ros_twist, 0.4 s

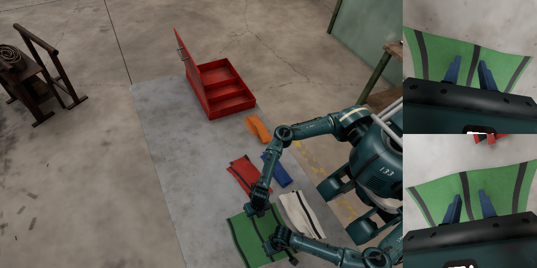R 569 -69 32, -1 0 -100, -100 0 1, 34. L 569 109 32, -1 0 -100, 100 -2 -1, 34. Base. Camera 952 359 1319, -19 -59 -78, -94 34 -3

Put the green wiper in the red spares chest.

right_twist: {linear: {x: 0.005, y: 0.000, z: -0.002}, angular: {x: 0.00, y: 0.00, z: 0.00}}
right_gripper: {position: 0.034}
left_twist: {linear: {x: 0.004, y: 0.000, z: -0.003}, angular: {x: 0.00, y: 0.00, z: 0.00}}
left_gripper: {position: 0.034}
cmd_vel: {linear: {x: 0.000, y: 0.000}, angular: {z: 0.000}}
